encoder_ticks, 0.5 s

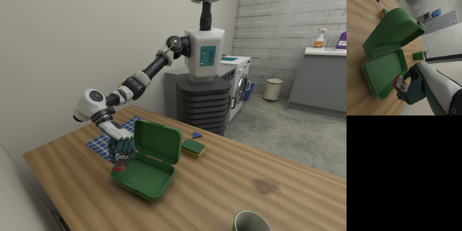R joints 41 47 53 -102 81 68, 574 -457 104, 46 -14 -88, 25 97 -2, 21, tips 14 22 124, 14 70 125, 6 45 63, -10 43 56, -22 42 50. Torso joints 271. Camera 985 -318 486, -87 10 -48, 14 99 -4
2510,2585,2656,893,2966,2817,21,14,22,124,14,70,125,6,45,63,-10,43,56,-22,42,50,271

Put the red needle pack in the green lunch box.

2604,2469,2541,854,3059,2561,6,15,34,122,16,58,122,6,45,63,-10,43,56,-21,41,51,271
